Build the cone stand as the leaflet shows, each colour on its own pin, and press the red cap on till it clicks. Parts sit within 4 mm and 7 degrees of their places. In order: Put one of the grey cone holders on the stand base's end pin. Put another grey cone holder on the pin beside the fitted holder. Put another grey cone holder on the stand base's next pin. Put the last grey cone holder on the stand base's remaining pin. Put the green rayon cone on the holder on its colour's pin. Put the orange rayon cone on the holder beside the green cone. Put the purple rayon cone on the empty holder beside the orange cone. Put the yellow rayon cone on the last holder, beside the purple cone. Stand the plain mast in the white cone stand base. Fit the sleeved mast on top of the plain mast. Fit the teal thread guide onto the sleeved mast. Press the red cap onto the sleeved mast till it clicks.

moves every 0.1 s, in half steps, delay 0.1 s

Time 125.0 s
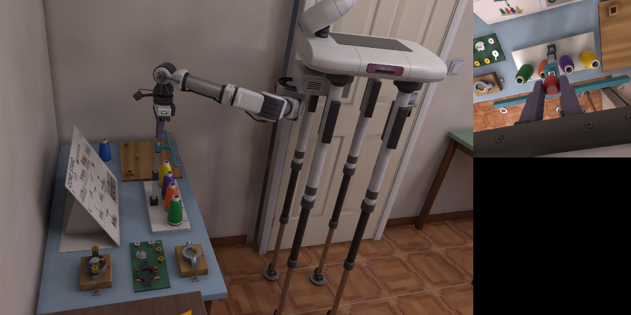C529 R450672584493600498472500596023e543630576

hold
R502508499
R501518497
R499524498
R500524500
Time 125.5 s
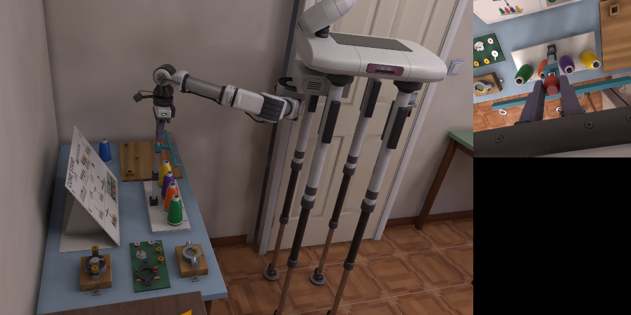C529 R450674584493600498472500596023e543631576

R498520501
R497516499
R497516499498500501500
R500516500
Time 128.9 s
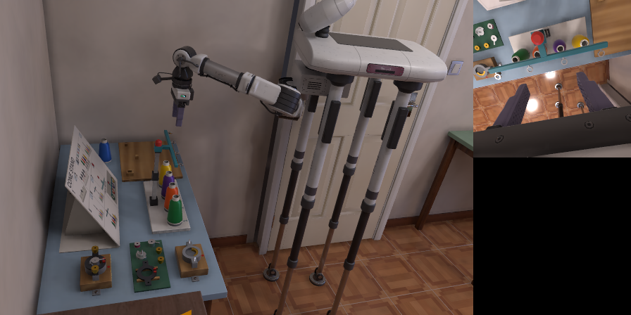C529 R466657593492600497472501596070e557621576

R506496504
hold
hold
hold
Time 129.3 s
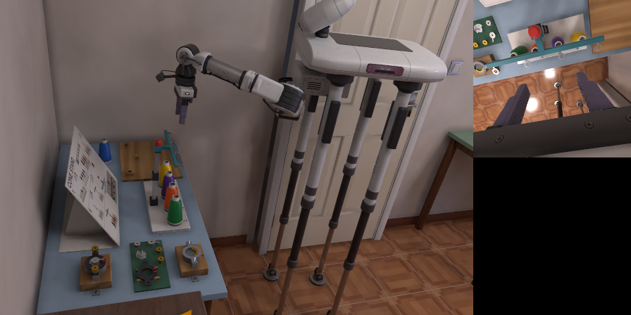C529 R467657593492600497472501596070e558620576

hold
hold
hold
hold
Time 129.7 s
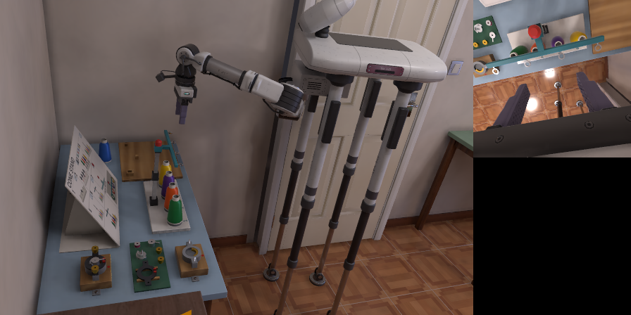C529 R467657593492600497472501596070e557620576

hold
hold
hold
hold
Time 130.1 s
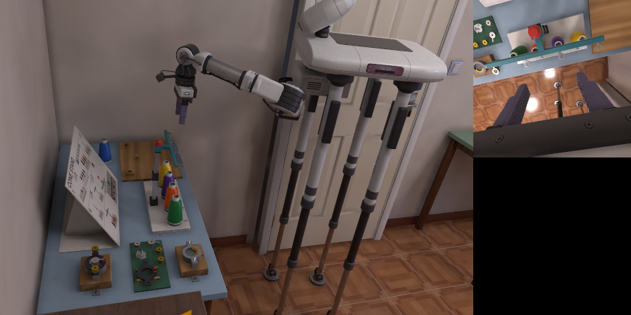C529 R467657593492600497472501596070e557620576

done
